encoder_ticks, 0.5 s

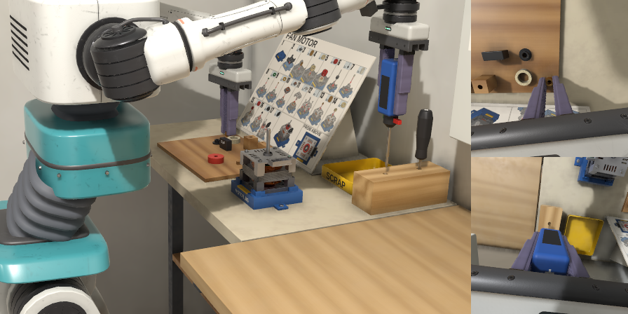R joints 105 5 -102 34 -73 97 -152, 622 -124 213, 0 0 -100, 0 100 0, 42. L joints 89 58 -100 79 -89 79 -149, 512 410 28, 0 0 -100, -18 98 0, 15. Torso joints 329. Base. Camera -267 -1302 575, 40 86 -31, 91 -42 2
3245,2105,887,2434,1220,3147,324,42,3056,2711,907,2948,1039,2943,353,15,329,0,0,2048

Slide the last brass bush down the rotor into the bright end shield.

3233,2124,885,2476,1215,3125,344,28,3056,2712,907,2948,1039,2943,353,0,330,0,0,2048
